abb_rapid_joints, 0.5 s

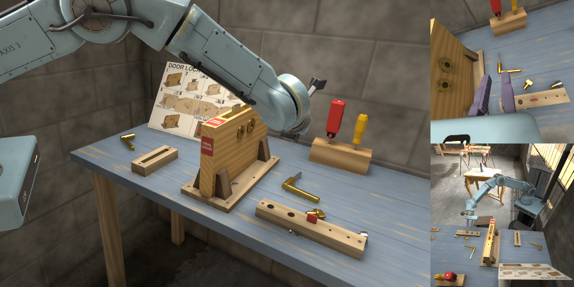R joints 31 59 15 66 50 46 64, 797 -178 236, 71 46 -54, 54 -84 -1, 20. Torso joints 577. Base. Camera 353 -684 486, 36 83 -42, 92 -38 5
MoveAbsJ [30.9,59.2,14.6,65.5,50.4,46.2,64.3], vmax, fine, tool0;
g_MoveTo 19.5;
Set_torso [576.9];
Set_base [0.0,0.0,0.0];

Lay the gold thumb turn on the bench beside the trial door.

MoveAbsJ [30.4,61.0,16.1,65.1,56.9,37.5,62.9], vmax, fine, tool0;
g_MoveTo 22.4;
Set_base [0.1,0.0,0.0];
